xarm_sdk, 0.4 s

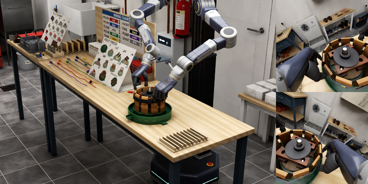R 537 206 130, 3 25 -97, 100 -8 1, 29, tips 10 17 124, 14 78 126, 6 43 71, -10 40 63, -21 40 57. L 543 388 130, 1 -26 -97, -100 -1 0, 28, tips 11 -18 124, 14 -78 125, 6 -43 73, -10 -41 65, -21 -39 59. Base. Camera 1760 2004 979, -52 -77 -37, -83 56 -1
right.set_servo_cartesian([537.2, 206.1, 130.3, 179.3, -14.5, 85.6])
right.set_gripper_position(253)
right.move_thumb(10.0, 16.9, 124.1)
right.move_index(13.9, 77.9, 125.5)
right.move_middle(6.3, 43.1, 71.2)
right.move_ring(-9.9, 40.3, 63.4)
right.move_little(-21.0, 39.6, 57.3)
left.set_servo_cartesian([543.2, 387.8, 130.1, -179.8, -15.1, -89.3])
left.set_gripper_position(244)
left.move_thumb(10.7, -17.9, 123.8)
left.move_index(14.3, -77.6, 125.2)
left.move_middle(6.4, -43.3, 73.1)
left.move_ring(-9.8, -40.6, 64.7)
left.move_little(-21.0, -38.9, 58.7)
base.move(0.0, 0.0, 0.0)

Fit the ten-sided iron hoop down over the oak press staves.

right.set_servo_cartesian([535.4, 174.6, 132.0, 179.4, -14.7, 86.3])
right.set_gripper_position(270)
right.move_thumb(15.0, 15.6, 124.6)
right.move_index(15.0, 77.9, 125.5)
right.move_middle(6.3, 43.1, 73.8)
right.move_ring(-9.9, 40.3, 65.4)
right.move_little(-21.0, 39.6, 59.3)
left.set_servo_cartesian([544.3, 416.4, 129.9, -179.9, -15.3, -89.9])
left.set_gripper_position(274)
left.move_thumb(15.1, -15.3, 123.8)
left.move_index(14.9, -77.9, 125.2)
left.move_middle(6.3, -43.3, 73.7)
left.move_ring(-9.8, -40.6, 65.1)
left.move_little(-20.7, -38.9, 58.9)
base.move(0.0, 0.1, 0.0)
